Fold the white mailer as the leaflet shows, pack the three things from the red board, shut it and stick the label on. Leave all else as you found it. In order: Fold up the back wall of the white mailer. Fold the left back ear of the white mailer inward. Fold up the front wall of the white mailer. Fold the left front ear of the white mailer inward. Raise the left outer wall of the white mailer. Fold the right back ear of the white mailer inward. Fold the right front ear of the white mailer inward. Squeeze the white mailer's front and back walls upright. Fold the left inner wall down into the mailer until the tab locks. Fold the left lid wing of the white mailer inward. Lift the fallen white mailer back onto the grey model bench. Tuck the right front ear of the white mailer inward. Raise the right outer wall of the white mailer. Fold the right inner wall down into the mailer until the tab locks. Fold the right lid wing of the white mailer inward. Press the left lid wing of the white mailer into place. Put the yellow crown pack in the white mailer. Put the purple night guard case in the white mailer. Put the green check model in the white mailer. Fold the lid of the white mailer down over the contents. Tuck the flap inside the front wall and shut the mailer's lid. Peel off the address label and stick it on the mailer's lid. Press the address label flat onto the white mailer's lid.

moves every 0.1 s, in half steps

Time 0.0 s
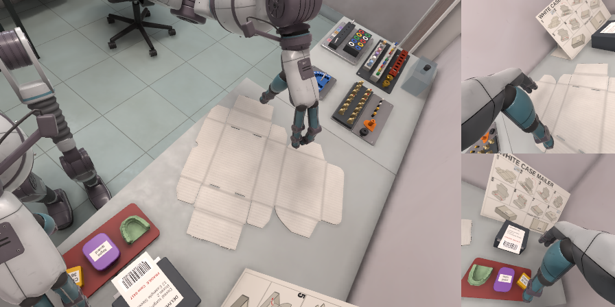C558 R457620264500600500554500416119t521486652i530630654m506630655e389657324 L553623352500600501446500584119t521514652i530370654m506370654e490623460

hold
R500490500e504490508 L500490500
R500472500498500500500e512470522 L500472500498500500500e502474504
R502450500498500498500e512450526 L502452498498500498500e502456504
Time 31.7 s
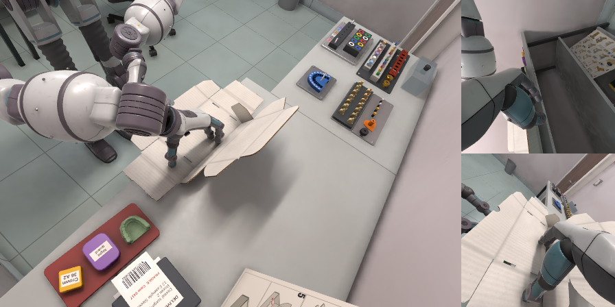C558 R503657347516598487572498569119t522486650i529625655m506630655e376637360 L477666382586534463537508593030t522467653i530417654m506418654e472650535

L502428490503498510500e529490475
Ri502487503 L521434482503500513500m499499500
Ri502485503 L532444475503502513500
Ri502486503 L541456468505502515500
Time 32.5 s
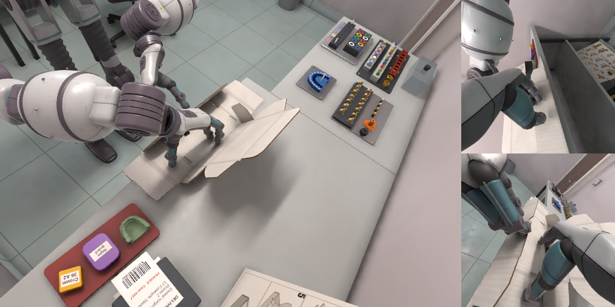C558 R503657347516598487572497569119t522487650i530623656m506630655e376637360 L490649371576555465536509593029t522467653i530418654m505417654e489642521

Ri501490502 L546496474507502518500m499496501e543468476
Rt504504501 L537502481506500513500e533476483
Ri501491502 L527506485505500509500i500497501m501501500e519486489
Ri501492502 L518510490m501502500e509494495
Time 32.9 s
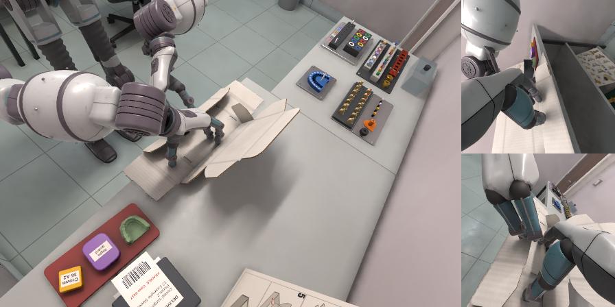C558 R503657347516598487572497569119t522487651i529623656m506630655e376637360 L495649368571562466537508593029t522467653i530420654m505415655e495637517

L512508495500498500500e503498500
Ri502493501 L497506505498498494500i500495501e491508508
L483504514497498490500
Ri502494501 L470510520495498485500i500495501
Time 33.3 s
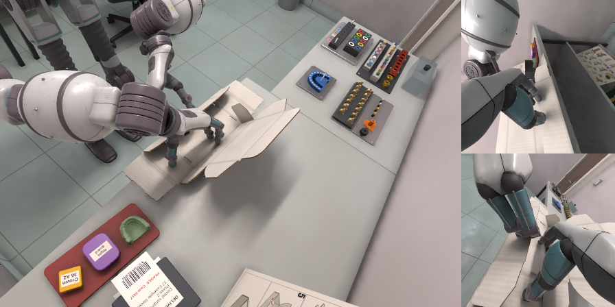C558 R503657347516598487572498569119t522487651i530624655m506630655e376637360 L493648370574558465537509593030t522467653i530417654m506417655e494638519

Ri502492502 L461514523494496484500
Ri502493502 L461520523494496481500
Ri501492502 L464520523494498481500i500500501
L469522522495498485500i500502500
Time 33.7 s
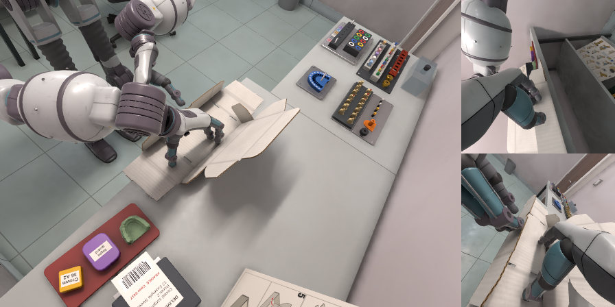C558 R503657347516598487572498569119t522488651i530624655m506630655e376637360 L485650375581547464536509593031t522467653i530414656m506417654e485644524

R500524500 L476520524495496494500i500503499
L489508536490490513500
Ri501491502 L502496551483482533500e465514554
L511490559478476545500e461512560
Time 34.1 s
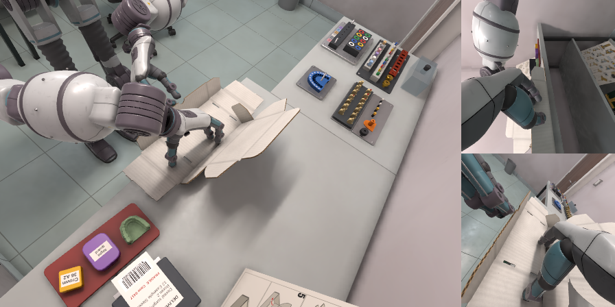C558 R503657347516598487572498569119t522487651i530624655m506630655e376637360 L482651384577555467525522594030t522467653i530417654m506417654e478647533

L514490559478476548500
L517490557479476547500
L519490552479474547500
L522492550481474548500
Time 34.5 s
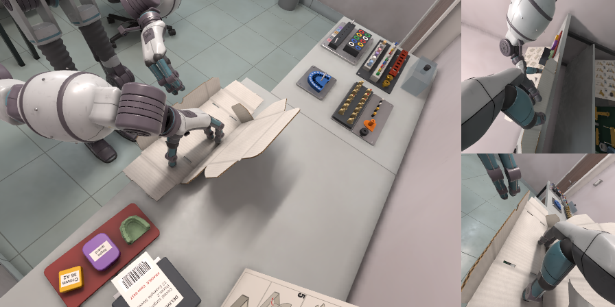C558 R503657347516598487572498569119t522487651i530624655m506630655e376637360 L485649397559575469497541591030t522467653i530417654m506417654e469649545

L525494550481474548500
L526494549481474548500
L528496547482474550500e470498542
L531500545483476551500e479494540
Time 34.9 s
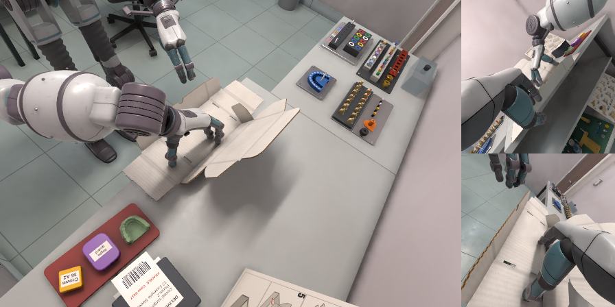C558 R503657347516598487572498569119t522487651i530624655m506630655e376637360 L489648407535588466464545582030t522467653i530417654m506417654e462650555

Ri501491502 L532500541483476551500e480494535
L534506537483478551500
L537508534485480553500
L540512529487482556500
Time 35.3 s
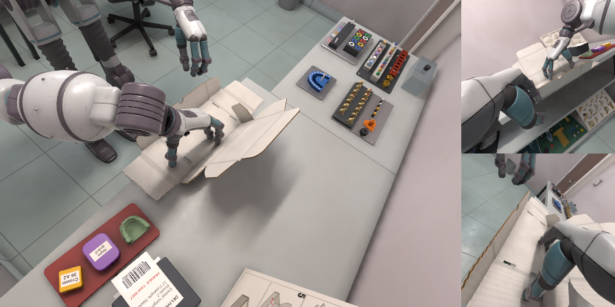C558 R503657347516598487572498569119t522487651i530623655m506630655e376637360 L495649415504591459436535569030t522467653i530417654m506417654e459648563

Ri501490502 L543516519489484557500
L551524507490486559500
L551530498493490559500
L534520497494496539500
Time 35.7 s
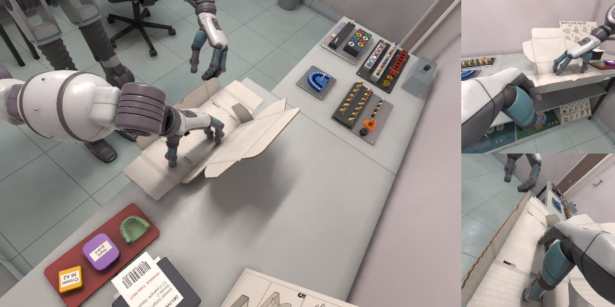C558 R503657347516598487572497569119t522487651i530623655m506630655e376637360 L503654417471583452421508561030t522467653i530417654m506417654e463645564

L513508497
Ri501490502
hold
hold
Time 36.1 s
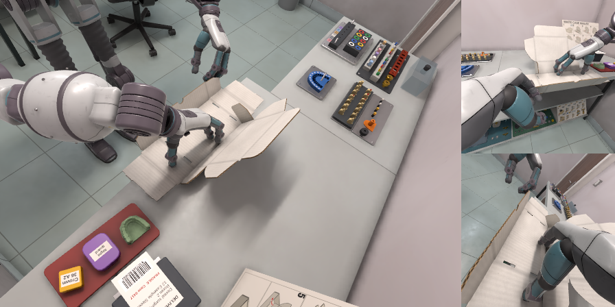C558 R503657347516598487572497569119t522487651i530623655m506630655e376637360 L503654417469582451421507561030t522467653i530417654m506417654e464645564

Ri501489502
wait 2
Ri501488503 L521494487
L546486474
Ri502489502 L553478460
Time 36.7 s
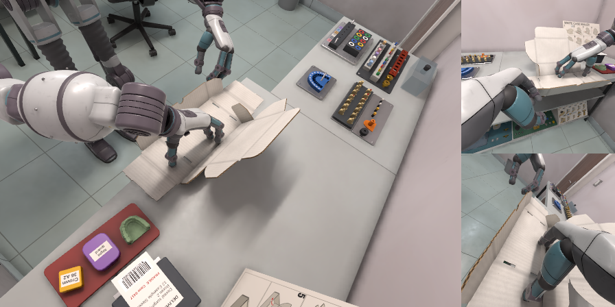C558 R503657347516598487572497569119t522487651i529623656m506630655e376637360 L506653415470582451421507561030t522467654i530417654m506417654e468645561

Ri502490502 L541478446
Ri502492502 L523482444
Ri501492502 L507486447t500499500m500501500
Ri501492501 L494492453t500498500
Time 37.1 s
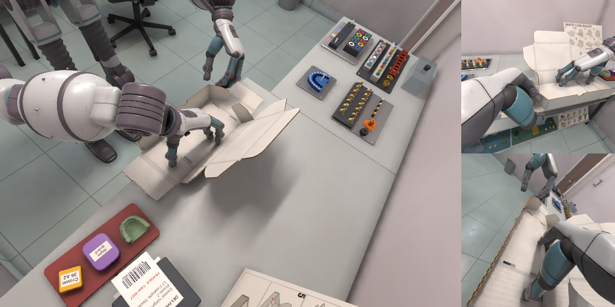C558 R503657347516598487572498569119t523487651i530622656m506630655e376637360 L513648404469582451421507561029t522467653i529418654m506417654e474646549

Ri501493501 L485496455t500494499i500502500m500502500
Ri501494501 L477504461t501487497i500506499m500504499
Ri501492502 L475506468t501481494i500511497m500506498
L478508477t502482495i500511497m500506498
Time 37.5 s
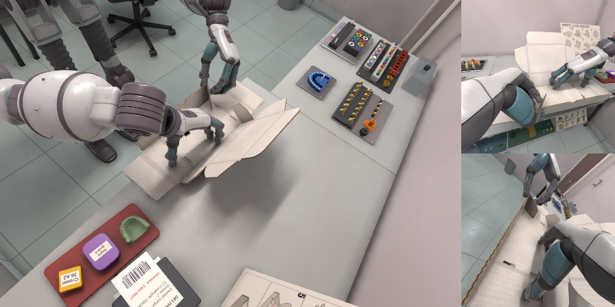C558 R503657347516598487572497569119t523487651i530623655m506630655e376637360 L509648397470582451421507561018t521459652i529421654m506420654e473648541

L479510481t503482494i500513496m500506498
L484508487t503488496
Ri501493502 L487510490t503489496i500511497m500505499
Ri501494501 L489510491501500502500t503488496
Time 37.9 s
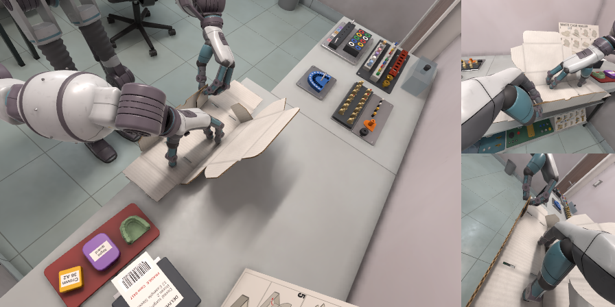C558 R503657347517598487572497570118t522487651i530621656m506630655e376637360 L505648395470582451421508561001t521449649i529428652m506428652e470650539

Lt503489496
Ri501497501 L490508495t501494498i500504499m500501500
Ri501496501 L487508503t500499500i500499500m500499500
Ri501497501 L495506504t500500499i500498500m500498500
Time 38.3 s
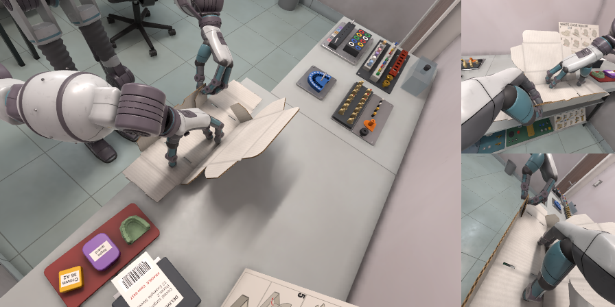C558 R503657347516598487572497570118t522488651i530621656m506630655e376637360 L504649395470582451421507560003t520451650i529428652m506428652e469650540

Ri501498500 L508502501i500498500m500498500
Ri501499500 L523498502t501500499i500498500m500498500
L529496506t501500500i500498500m500497500
L533496514t500502500i500496500m500496500
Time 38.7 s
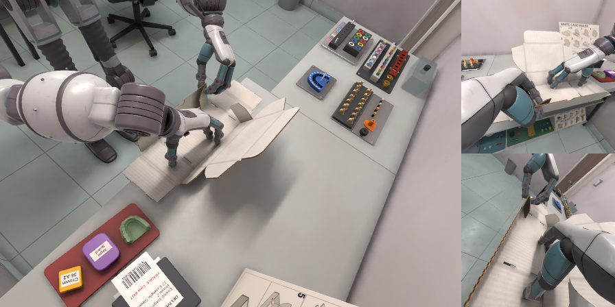C558 R503657347516598487572498569117t522489651i530623655m506630655e376637360 L506648396470582451421507561008t521453650i529425652m506425652e471649541

L530498519
L525500520t500500499
L520504523500500500500t500498499i500501500m500501500
L515508524497502484500t500509502i500495501m500495501
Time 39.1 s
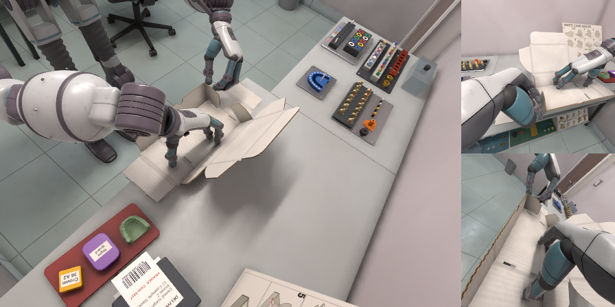C558 R503657347516598487572498569117t522489651i530623655m506630655e376637360 L512647401470582451421507561012t521454650i529422652m506422652e474647545

L509514526493502461500t500515503i500489502m500490502
L504518526490504448500t500519503i500485502m500487502
L501518526490504445500t500514502m500490501
Ri500497501 L504518526490504445500
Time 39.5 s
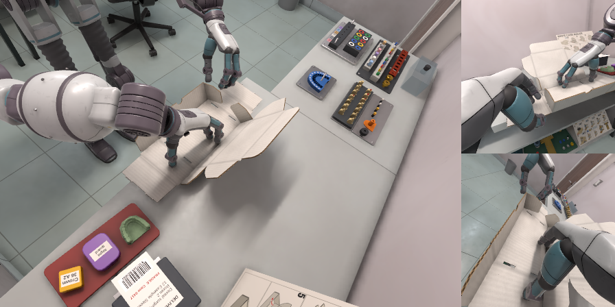C558 R503657347516598487572498570117t522489651i530623655m506630655e376637360 L514650407496584447430536562044t521473653i529408655m506409654e466647557

L504520526490504445500t501504500i500499500
Ri500498500 L504522526489504444500m500499500
L504524526489504444500
Ri500499500 L505524525490506445500t500501500
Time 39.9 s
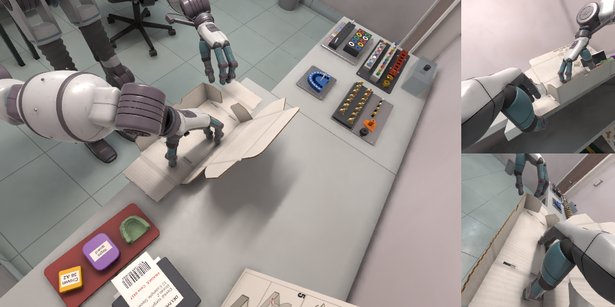C558 R503657347516598487572498570118t522489651i530623655m506630655e376637360 L516653412527575440452565559049t522476653i529407655m506407654e451648566

Ri500496501 L507524523490506445500
Ri500495502 L507526523488504447500
L507526526487504445500
Ri501497500 L507526526489504444500
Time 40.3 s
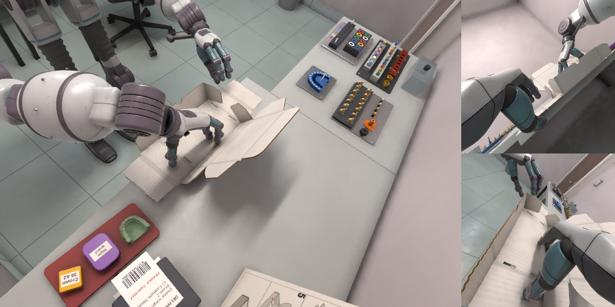C558 R503657347516598487572498570117t522489651i529622656m506630655e376637360 L518656418551554433485582555050t521477653i529407655m506407654e434651568

R502524499500502500500i501499500 L508528525490504445500
Ri501501499 L507522518493502461500
Ri501504499
Ri501506498
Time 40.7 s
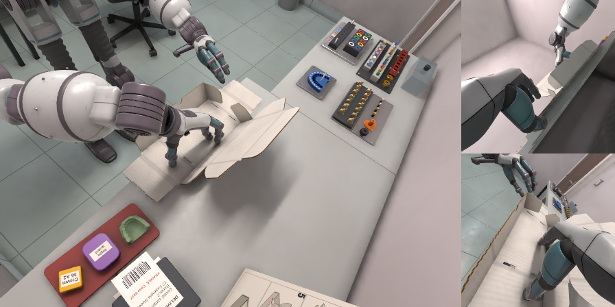C558 R503657347516598486572498570117t522488651i530621656m506630655e376637360 L519659422562534430509586550050t521477653i529407655m506407654e424654564

Ri501507498
Ri501508497
Ri501509497
Ri501509497 L509504492
R501524502i501510496 L524502479
